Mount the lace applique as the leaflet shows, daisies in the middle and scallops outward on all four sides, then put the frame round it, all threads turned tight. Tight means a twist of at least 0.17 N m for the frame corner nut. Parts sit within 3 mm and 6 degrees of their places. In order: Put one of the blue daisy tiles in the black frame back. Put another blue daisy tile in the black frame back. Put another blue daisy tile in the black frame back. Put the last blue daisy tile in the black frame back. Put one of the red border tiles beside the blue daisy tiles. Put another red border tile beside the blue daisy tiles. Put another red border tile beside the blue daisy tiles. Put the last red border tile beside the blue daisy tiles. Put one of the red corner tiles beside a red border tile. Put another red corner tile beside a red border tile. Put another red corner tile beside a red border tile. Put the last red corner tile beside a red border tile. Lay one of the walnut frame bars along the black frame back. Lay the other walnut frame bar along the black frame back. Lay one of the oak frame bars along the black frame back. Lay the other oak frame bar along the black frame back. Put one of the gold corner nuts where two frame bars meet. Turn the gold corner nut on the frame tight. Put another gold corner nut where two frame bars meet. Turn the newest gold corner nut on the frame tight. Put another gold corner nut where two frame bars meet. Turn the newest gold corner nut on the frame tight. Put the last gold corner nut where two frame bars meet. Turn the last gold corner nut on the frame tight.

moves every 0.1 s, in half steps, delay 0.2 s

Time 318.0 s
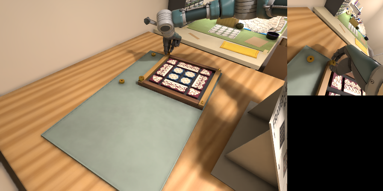C541 R536613472502600504538496593019t517530624i524563626m507564625r490543555l478542551e607539434

R502498498500388502500t499495500r500498506l501498505
R501496496500394502500t499496500i500504500r500497506l500498504
R503496496500402502500r500499506l501499506e557478505
R501496494500416502500t499499500r500499505
R499494496501434504500r500500503l501499503
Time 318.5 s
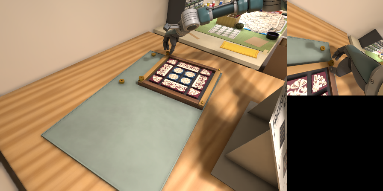C541 R536613472499600503452497588031t516524624i524571625m507570625r490541561l478540555e626535436

R502494498501446504500r500500502l500500502
R502496498502450502500l500500501
R502496498502452502500
R502498498500452500500
R502496498500452500500
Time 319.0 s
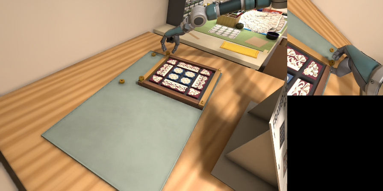C541 R536613472496600502409496541032t515523624i524571626m507571625r490540566l479539559e632532436

R499496496500452502500
R499498494500450502500e479534497
R499498496500438500500e463552493
R504500497502422498500
R501500496500424502500
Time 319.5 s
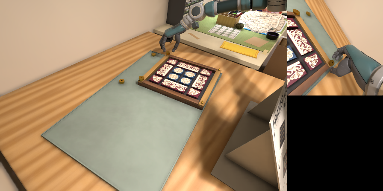C541 R536612472495600500400495502032t515523624i524571626m507571625r490540566l479539559e629536436

R499496494500456502500
hold
R504494497502498500500
hold
hold
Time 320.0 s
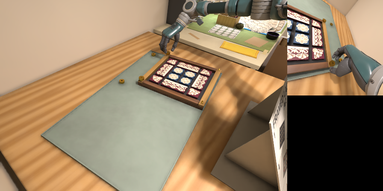C541 R536613472496600498410496457032t515523624i524571626m507571625r490540566l479539559e618544434

hold
R500512498500500500500t500501500i500497499m500499500
R500522498t500505500i500494499m500496500
R502518498i500495500m500496500
Rt500504500i500496500m500495500
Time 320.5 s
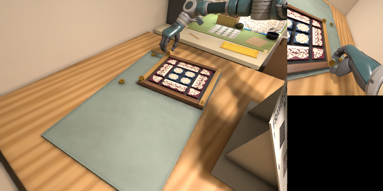C541 R536614473496600498410496456032t515523624i524570625m507570625r490540566l479539559e617545434

R501498496t500504500i500501500m500495500
Rt500504500m500495500
R501498496500506500500t500504500m500501500
R503498496500514500500t499500500m500499499
R504498497500530500500t500505498i499497499m500496498r500500499l500500499
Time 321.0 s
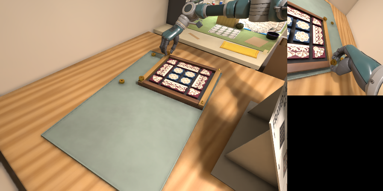C541 R536616473496600498410495457020t515530624i524567625m507564626r490540566l479539559e616546434

R502498498500544500500t501509497i499495499m499493498r500500497l501500497
R501496496500552500500t501509497i499495499e547476506
R501496496500554500500t501510497i500495499r500500497l501501497
R502498498500556500500t502511497m500494498r500500497
R502498498502556500500t502510497i499495499r500500497l500500498
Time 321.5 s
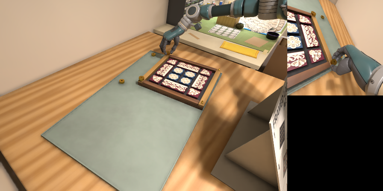C541 R536616472496600499401496491017t514532623i523565625m506564625r490540563l479539557e628541435

R501496496500554500500t502507498i499496499m500496498r500500497l500500498
R499498496500550500500t501506498l500500498
R499498496500548500500r500501497l500501498
R501498496500548500500t501507498m500497499l500501498
R501498496500548500500
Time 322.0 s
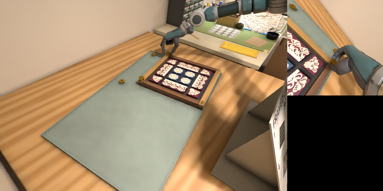C541 R536616472496600502408496538017t515532624i524565625m506563625r490540559l479540553e632536436

R499498496500558500500m500496499r499501499l500501499
R499498496500570500500
R499498496500578502500
R497498496500592500500t501509498m500495498r500502499
R498498498500608500500t502511497i499495499
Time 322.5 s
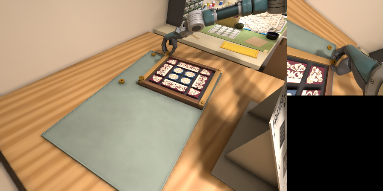C541 R536616472497600503435496576017t515532623i524565625m506563625r490542557l478542551e630538436

R498498498500618500500t502512497m500495498
R498498498500620498500e384528475
R498498498500616498500
R498498498500610498500
R499498496500588498500
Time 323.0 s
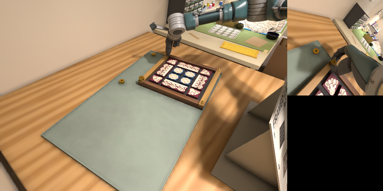C541 R535616472501600504536496593017t514531624i523564625m506562625r490543556l478542551e602546431

R501498496500546498500
hold
Rt503509497
R502498498t503507498i499497499m500496499
R502496498500496500500t501504499i500498499m500498499
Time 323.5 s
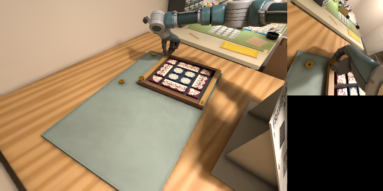C541 R535616472503600503576495564016t514532624i523565625m506563625r490543556l478542551e590549425

R502492498500486502500t500501500i500499500m500500499
R502486498500464502500t499500500i500501500m500501500
R502478498500428500500t500499500i500501500m500502500
R502480498500402500500t500499500i500502500m500502500e596470538
R504488497500394500500t500496500i500504500m500504500r500499501l500500501e603466533
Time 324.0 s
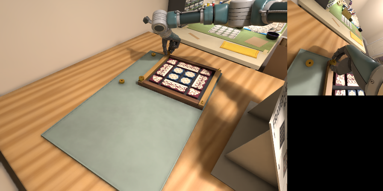C541 R535614472502600504562496578019t514530624i523566625m506564625r490543556l478542551e600547430

R504496497500392500500t500494500i500504500m500505500r500498503l501498503e600468525
R504500497500392500500t501494500i500502500r500497504l500499503
R504498497500396502500r500499506l501498505
R504498497500402502500r500499505l500500503
R504498497498410502500r500499503l500500503e547476502
